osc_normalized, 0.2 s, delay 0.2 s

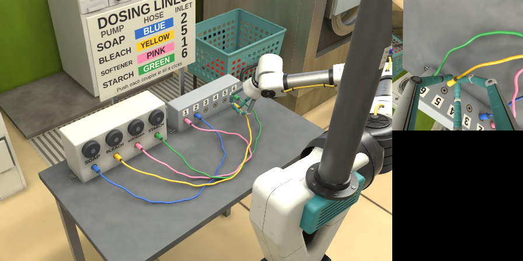R 675 -419 53, 50 -1 -87, -17 98 -11, 7, tips 0 -19 198, 4 3 197, -5 3 198. Base. Camera -304 490 1024, 63 -46 -63, -59 -81 0

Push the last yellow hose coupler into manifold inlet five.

[0.051, 0.009, -0.011, -0.003, 0.023, 0.066, 0.85, 0.000, 0.000, 0.000, 0.006, -0.006, 0.000, 0.000, 0.000, 0.000, 0.000, 0.000, 0.000]
